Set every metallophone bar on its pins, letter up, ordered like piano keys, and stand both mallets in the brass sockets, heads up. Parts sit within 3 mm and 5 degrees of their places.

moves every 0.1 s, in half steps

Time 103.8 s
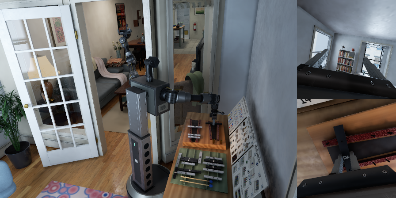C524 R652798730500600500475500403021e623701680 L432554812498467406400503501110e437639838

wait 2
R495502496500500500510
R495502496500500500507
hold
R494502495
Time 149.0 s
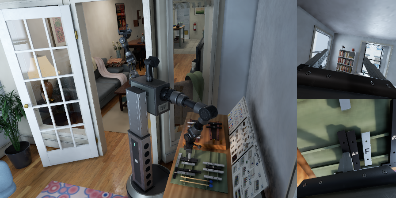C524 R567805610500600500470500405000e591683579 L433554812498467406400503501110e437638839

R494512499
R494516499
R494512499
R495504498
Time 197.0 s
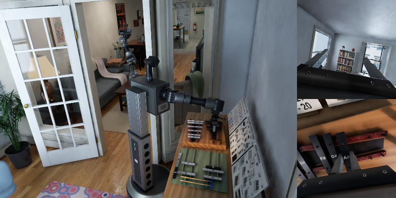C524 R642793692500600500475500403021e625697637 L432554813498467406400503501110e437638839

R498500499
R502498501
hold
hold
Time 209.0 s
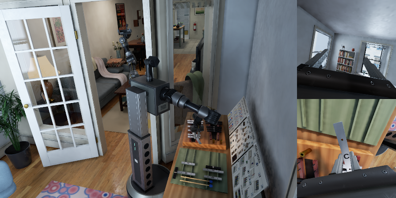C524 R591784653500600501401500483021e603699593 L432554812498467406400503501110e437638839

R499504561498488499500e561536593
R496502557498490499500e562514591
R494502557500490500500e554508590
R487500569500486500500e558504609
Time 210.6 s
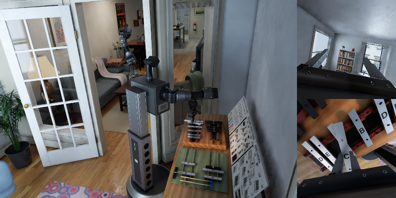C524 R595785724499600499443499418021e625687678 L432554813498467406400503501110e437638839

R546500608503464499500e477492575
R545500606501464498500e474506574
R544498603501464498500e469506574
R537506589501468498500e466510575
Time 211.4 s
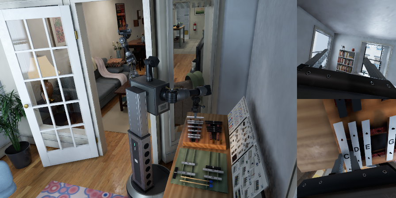C524 R609790755500600500476500403021e616689700 L432554813498467406400503501110e437638839

R501522503
hold
hold
hold
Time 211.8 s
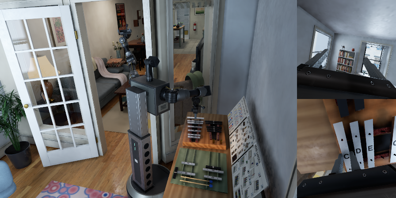C524 R610792755500600500476500403021e616690701 L432554813498467406400503501110e437638839

R495500496
hold
R496500494
hold
hold
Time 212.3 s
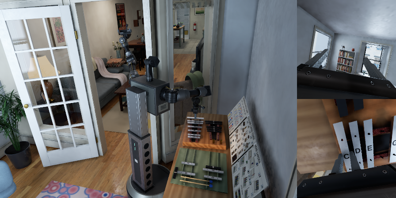C524 R609792755500600500476500403021e616690701 L432554813498467406400503501110e437638839

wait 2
R497504497
R497508497501500503500
R497512497
R499514497
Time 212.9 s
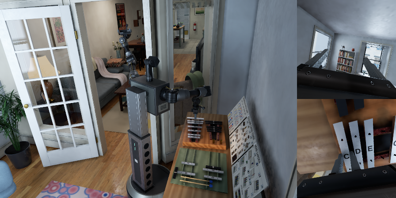C524 R609793755499600500475500403021e616691701 L432554813498467406400503501110e437638839

R497514497
R497512497
R497512497
R497512497
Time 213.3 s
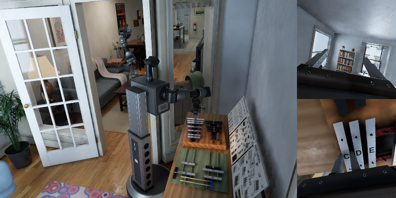C524 R609795755499600500476500403021e615693701 L432554813498467406400503501110e437638839

R497510497
hold
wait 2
R497502497500500500510
R497502497500500500507
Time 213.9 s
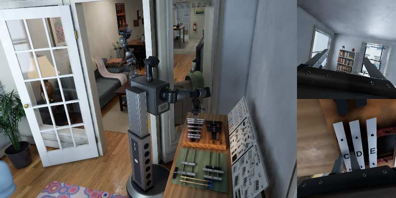C524 R609796755500600500476500403021e615694701 L432554813498467406400503501110e437638839

hold
hold
hold
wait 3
R496494498
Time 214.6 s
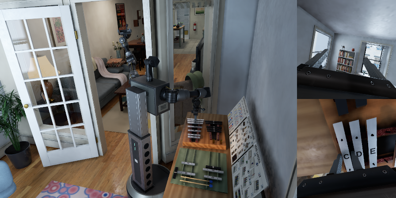C524 R609797755499600500476500403028e615694701 L432554813498467406400503501110e437638839

R496466498
R495442491
R487438461
R478456427
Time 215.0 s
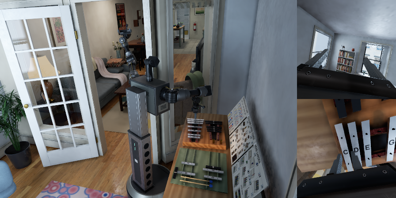C524 R609788753500600500476500403028e618688698 L432554813498467406400503501110e437638839

R470476401e531484435
R467494389e528494432
R466502384e526500428
R466506386499502502500
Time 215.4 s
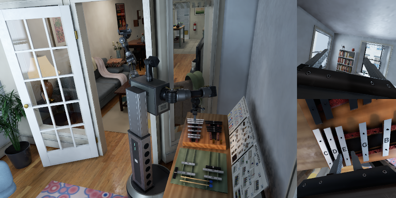C524 R603785732500600501475501403028e624686682 L432554812498467406400503501110e437638839

R465504388
R463504387
R464504385
R464506385
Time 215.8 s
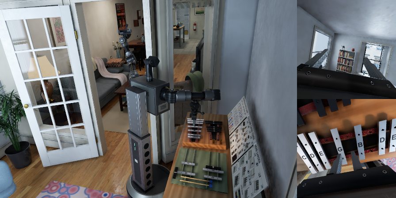C524 R596785710499600501475501403028e628688665 L432554813498467406400503501110e437638839

R466504386498502499500e505508425
R466504386e502506422
R465504388e498508416
R467504387e493510403
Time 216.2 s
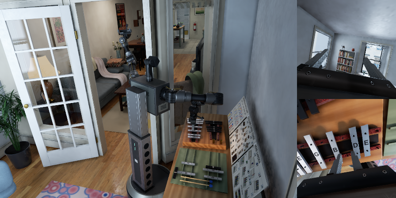C524 R590786688500600501474500404028e628690649 L432554813498467406400503501110e437638839

R481504386499502502500e483504381
R495504384e472496358
R505504382
R506504380
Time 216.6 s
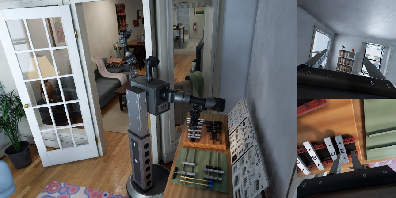C524 R588786666499600500473500404028e621690621 L433554813498467406400503501110e437638839

R498504383
R486504384
R472504387500502500500
R462504389
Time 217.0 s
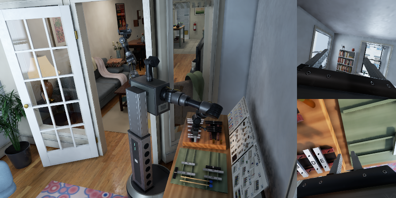C524 R586787643498600500472500404028e602686590 L432554812498467406400503501110e437638839

R450504392
R438506398
R427506404e414456442
R423506407500500500504e426444460
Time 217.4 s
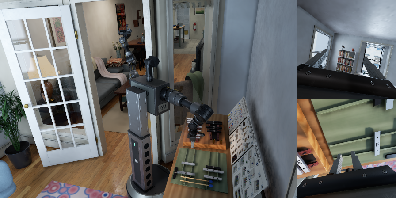C524 R574787623498600500472500404028e579678571 L432554812498467406400503501110e437638839

R436504403
R448508396
R461516397503502499500
R467528402e438488483
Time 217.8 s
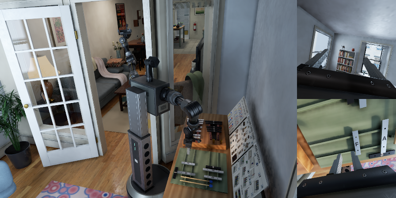C524 R564788604498600500471500404032e558667564 L432554813498467406400503501110e437638838

R479542434e479520493
R490552465e483546490
R497542488e490550493
Re499528497
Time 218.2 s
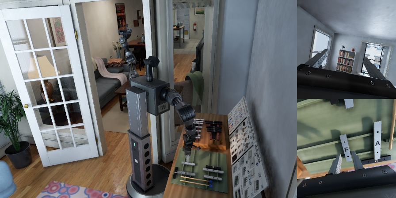C524 R561797595498600501471501404032e547673561 L433554812498467406400503501110e437638839

R496504498
hold
hold
hold
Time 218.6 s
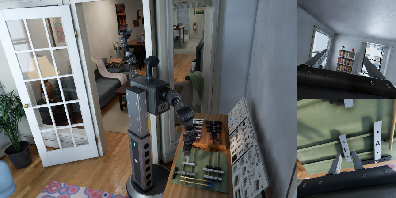C524 R561797595498600501471500404032e546674561 L432554812498467406400503501110e438638839

hold
R498504499
hold
hold
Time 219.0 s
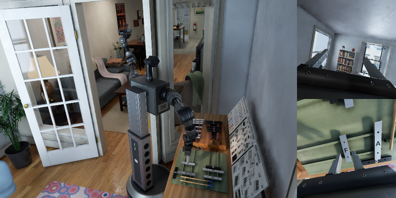C524 R561797595498600501471500404032e547674561 L432554812498467406400503501110e438638839

R498502499
hold
R498502499
R500504496498500499500e504518500
R502512495499500497500e446550493
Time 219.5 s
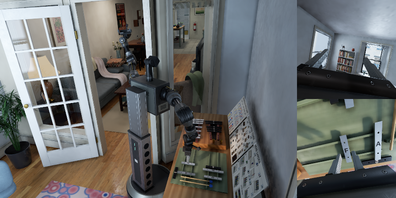C524 R562797595498600500471500404032e546675561 L433554812498467406400503501110e437638839

R499522497e419578494
R496526500e452568498
R496526500499500497500e494548504
R500528500e500546504
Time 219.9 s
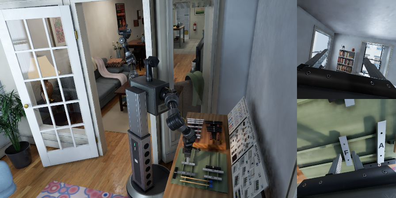C524 R562802595500600500470500404032e530687560 L432554812498467406400503501110e437638839

R500526500e492552507
R499524497e494550508
R496522498e501542507
R496522498e506540507
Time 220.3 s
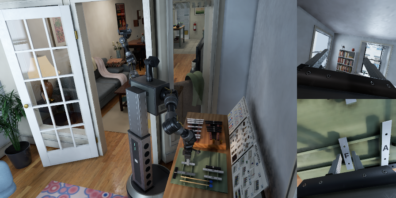C524 R562806595501600500470500404032e523695562 L432554812498467406400503501110e437638839

R496520498e510534507
R498518499e513530506
R498512499e515524505
hold
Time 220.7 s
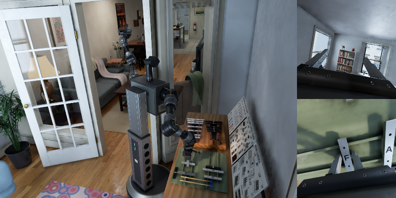C524 R562809595500600500470500404032e520700563 L433554812498467406400503501110e437638839

hold
R496504500
R496504500500500500480
hold
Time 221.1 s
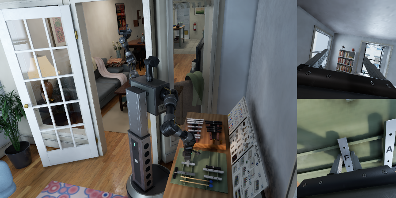C524 R562809595501600500470500404022e520701563 L432554812498467406400503501110e437638839

hold
hold
R498490499
R498462499
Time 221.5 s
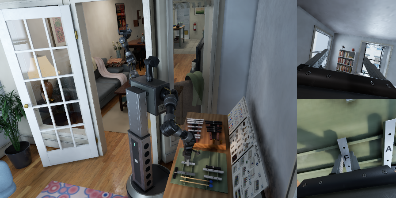C524 R562807595501600500470500404021e520700563 L432554812498467406400503501110e437638839

R498432499
R497408501e539424487
R502404516
R514422548502500501500
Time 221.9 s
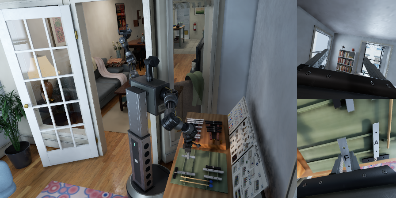C524 R563790597501600499470500405021e521686561 L432554812498467406400503501110e437638839

R527448578
R539476594502498501500
R549494596e716516527
R564502592500496500500e738512552
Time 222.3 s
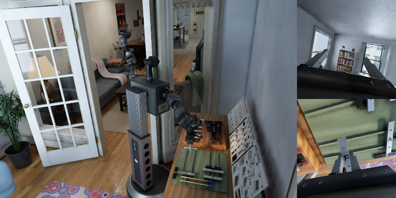C524 R571785615500600500471500404021e547684561 L433554812498467406400503501110e437638839

R573502587500496500500e744492581
R569500590e733484606
R557504598502498501500e700500620
R547502605
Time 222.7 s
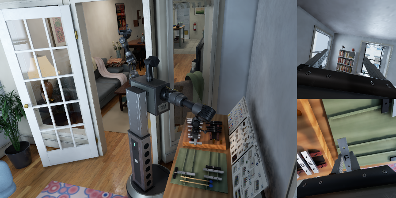C524 R585785634500600500473500404021e587683576 L433554813498467406400503501110e437638839

R538502607500496500500
R527502611
R512508606500498500500
R485520592500498500500
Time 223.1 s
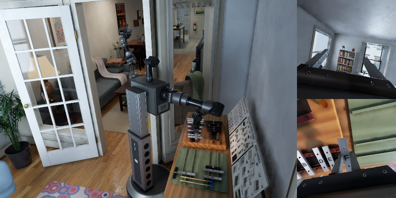C524 R590785655500600500475500403021e612688601 L433554812498467406400503501110e437638839

R471532570
R475544541
R490542517
R497526503
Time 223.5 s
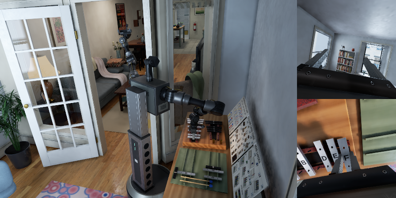C524 R586793663500600499476499403021e620695619 L432554813498467406400503501110e437638839

hold
hold
hold
hold
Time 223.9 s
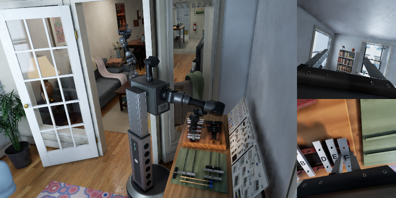C524 R586793663500600500476500403021e620696618 L432554812498467406400503501110e437638839

hold
R499504497
R500508496
R502510496
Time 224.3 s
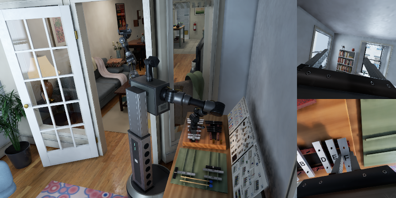C524 R587794663500600500476500403021e620696618 L432554812498467406400503501110e437638839

R499512497
R498512499
R497514501e507502518
R498514499e507500518
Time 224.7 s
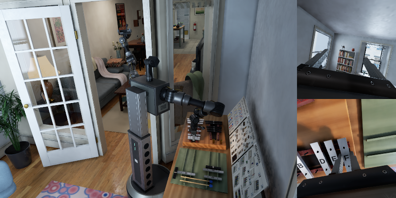C524 R587796663500600500476500403021e619697618 L432554812498467406400503501110e437638839

R498516499
R499514497
R499510497
hold
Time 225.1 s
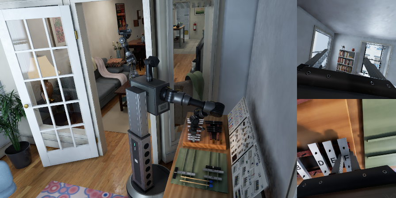C524 R587798663500600500476500403021e619698619 L432554812498467406400503501110e437638839

hold
hold
R498504499500500500510
R498504499500500500507
hold
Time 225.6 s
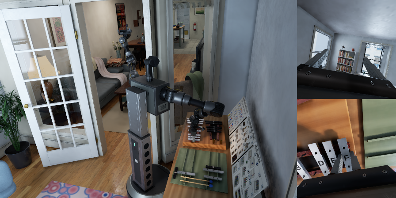C524 R587798663500600500476500403028e619698619 L432554812498467406400503501110e437638839

hold
R498498499
R496474498
R497448497
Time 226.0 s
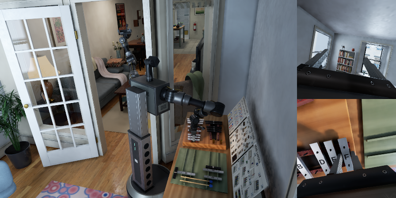C524 R587795663500600500476500403028e620697619 L433554812498467406400503501110e437638839

R510436478
R525442454
R517466422500502500500
R499488399
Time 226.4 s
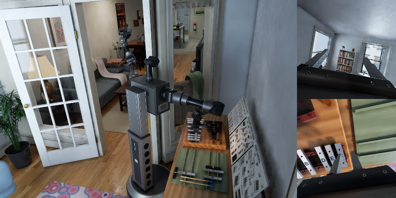C524 R590785653500600500475500403028e613688604 L432554813498467406400503501110e437638839

R478502387500502500500
R467504389500502500500
R453506395
R442506400500502500500
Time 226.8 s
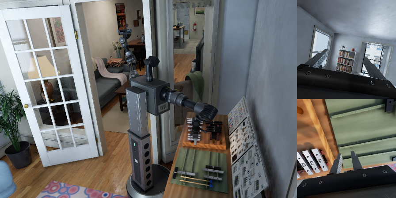C524 R583785631500600500474500404028e592682580 L433554812498467406400503501110e437638839

R432506406
R428508406500502500500
R433508404e404460455
R443506398e395456462
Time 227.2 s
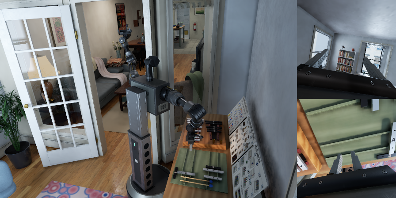C524 R570786613499600500472500404028e567674566 L432554812498467406400503501110e437638839

R453506394501502498500e399456472
R457506391e403466483
R459504390e416466491
R461506391500500500504e435472497
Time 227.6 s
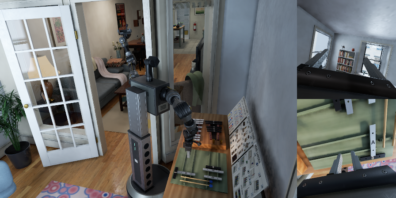C524 R562787592500600500471500404028e542666561 L432554812498467406400503501110e437638839

R460506388500502500500e449474501
R460508392e462482503
R466526404500502500500e474508499
R471550419
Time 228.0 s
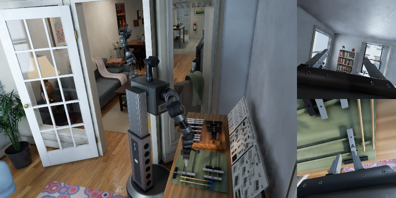C524 R555790572500600500470500405032e529663561 L432554812498467406400503501110e437638839

R483566449
R492566474e503564493
R498546495e500548496
R498520499e501522498
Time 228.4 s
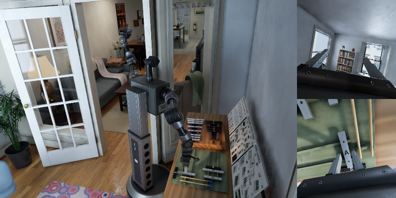C524 R553801567500600500470500405032e525674560 L433554812498467406400503501110e437638839

hold
hold
hold
R498516499e503518499
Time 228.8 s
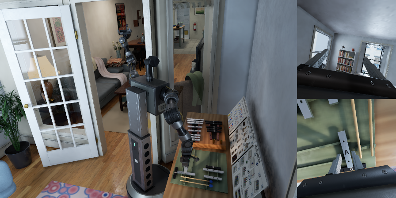C524 R553801568500600500470500405032e525675560 L432554813498467406400503501110e437638839

R497528501e489538500
R497532501e488544501
R498524499e493534501
R498520499e497528501
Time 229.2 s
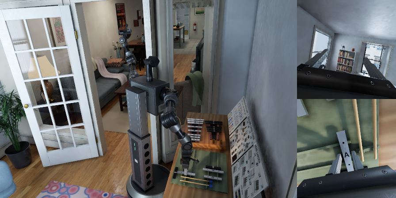C524 R553806568500600500470500405032e520682561 L432554812498467406400503501110e437638839

R498520499e502526501
R498518499e506522501
R499514497e509516500
R499510497
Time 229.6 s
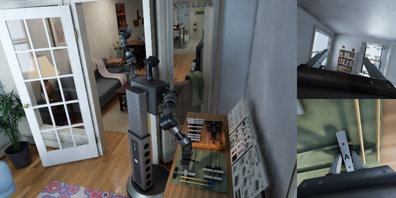C524 R553809568500600500470500405032e517687562 L432554812498467406400503501110e437638839

R498506499
hold
R498502499500500500480
hold
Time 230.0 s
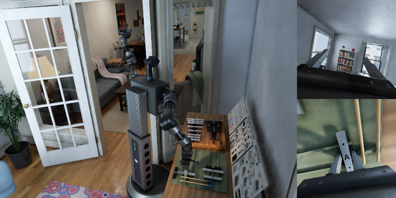C524 R553809568500600500470500405032e517687562 L432554812498467406400503501110e437638839

hold
hold
hold
hold
R498496499
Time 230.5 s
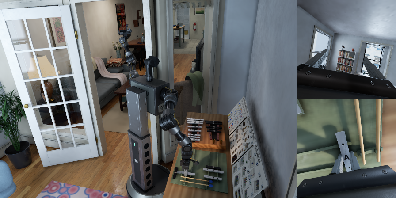C524 R553809568500600500470500405021e517687562 L432554812498467406400503501110e437638839

R498470499
R498438499
R497410503
R501400513e530392500
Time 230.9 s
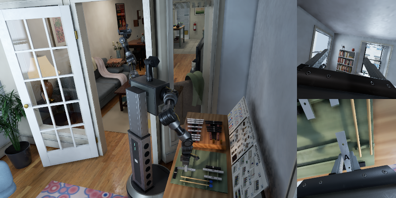C524 R553795568500600500470500405021e517677561 L433554812498467406400503501110e437638839

R511414544e546406501
R521442580
R530474603
R532492611500498500500
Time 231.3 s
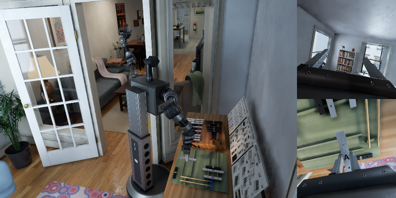C524 R558785584500600499470499405021e524665561 L432554813498467406400503501110e437638839

R533500611
R533502613503498499500
R536502610
R541502608e685544528
